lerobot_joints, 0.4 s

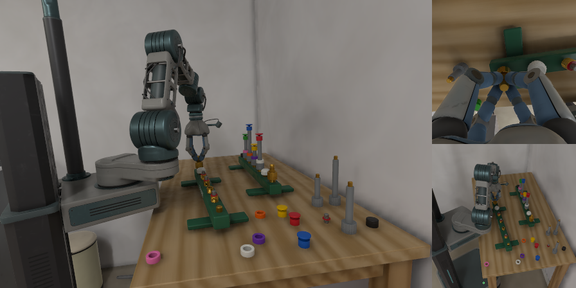R joints 57 -101 15 111 0 55 -151, 403 106 936, -1 0 -100, -96 -26 1, 13, tips 0 -16 158, 16 0 158, 0 16 158, -16 0 158. Torso joints 579. Base. Camera -65 -806 1150, 52 84 -16, 85 -53 -6
{"j1.pos": 57.4, "j2.pos": -101.4, "j3.pos": 14.6, "j4.pos": 111.1, "j5.pos": -0.3, "j6.pos": 54.5, "j7.pos": -151.1, "grip.pos": 8, "thumb_x.pos": 0.0, "thumb_y.pos": -15.8, "thumb_z.pos": 158.1, "index_x.pos": 15.7, "index_y.pos": 0.0, "index_z.pos": 158.2, "middle_x.pos": 0.0, "middle_y.pos": 16.4, "middle_z.pos": 157.5, "ring_x.pos": -15.6, "ring_y.pos": 0.0, "ring_z.pos": 158.4, "t1.pos": 579.5, "forward.pos": 0.0, "left.pos": 0.0, "turn_left.pos": 0.0}

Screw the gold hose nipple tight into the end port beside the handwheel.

{"j1.pos": 60.8, "j2.pos": -104.7, "j3.pos": 16.4, "j4.pos": 109.0, "j5.pos": 0.2, "j6.pos": 54.8, "j7.pos": -99.7, "grip.pos": 0, "thumb_x.pos": 0.0, "thumb_y.pos": 4.2, "thumb_z.pos": 146.3, "index_x.pos": -11.2, "index_y.pos": 0.0, "index_z.pos": 140.7, "middle_x.pos": 0.0, "middle_y.pos": -8.9, "middle_z.pos": 141.2, "ring_x.pos": 12.4, "ring_y.pos": 0.0, "ring_z.pos": 139.9, "t1.pos": 580.1, "forward.pos": 0.0, "left.pos": 0.0, "turn_left.pos": 0.0}
